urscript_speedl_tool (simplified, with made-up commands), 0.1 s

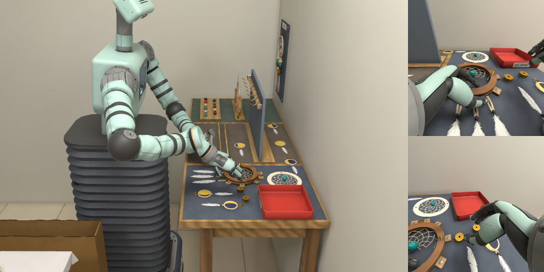R 111 709 1195, 39 82 41, 72 -1 -69, 33, tips 12 17 104, 20 63 105, 6 62 105. L 89 780 1313, 18 67 -72, -97 0 -24, 15, tips 13 -20 104, 13 -58 105, 5 -37 62. Base. Camera 798, 0 42 91, 100 0 0

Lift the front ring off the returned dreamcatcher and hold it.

right: speedl(in_tool([0.001, -0.026, -0.010, -0.48, 0.98, 0.52]), a=5)
right: rq_move(150)
right: set_thumb([0.000, 0.000, 0.000])
right: set_index([0.000, 0.000, 0.000])
right: set_middle([0.000, 0.000, 0.000])
left: speedl(in_tool([0.000, 0.000, 0.000, 0.00, 0.00, 0.00]), a=5)
left: rq_move(207)
left: set_thumb([0.000, 0.000, 0.000])
left: set_index([0.000, 0.000, 0.000])
left: set_middle([0.000, 0.000, 0.000])
set_base([0.000, 0.000, 0.00])
